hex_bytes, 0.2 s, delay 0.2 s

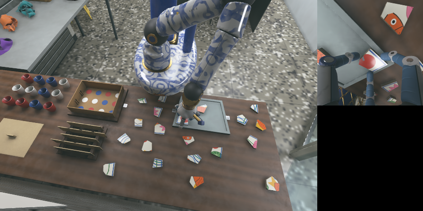R 130 724 365, -1 100 2, -99 0 -11, 56, tips 0 -36 142, 30 18 140, -32 18 141. Base. Camera 753, 0 85 53, 100 0 0

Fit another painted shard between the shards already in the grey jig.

7FA8017DB8008008009448008097DC7E27F17E08157F77DA800800800
